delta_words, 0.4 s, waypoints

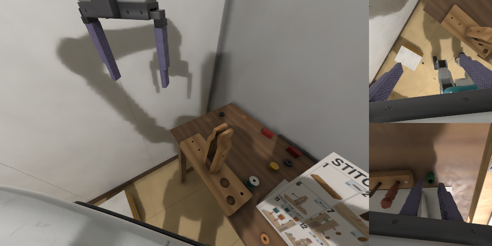R 652 503 -98, -24 97 -9, 31 -1 -95, 34. L -114 154 300, 0 100 0, 97 0 -26, 128. Base. Head 15 47. Camera 560, 0 73 68, 100 0 0

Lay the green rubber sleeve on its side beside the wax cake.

R right 1 down 7 away 1 ccw 1 open 1 L right 0 B500500501 E500500
